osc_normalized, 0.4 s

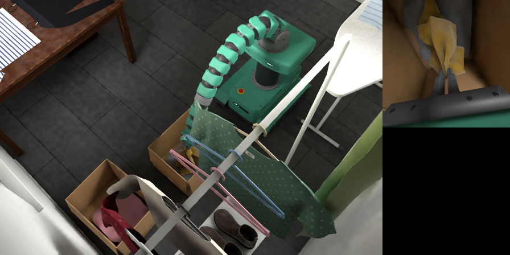R 734 -36 255, 28 1 -96, 0 100 1, 8. Camera 1385 691 2321, -33 -34 -88, -68 73 -3

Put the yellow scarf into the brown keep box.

[-0.033, -0.002, -0.337, -0.004, 0.032, -0.001, 0.91]
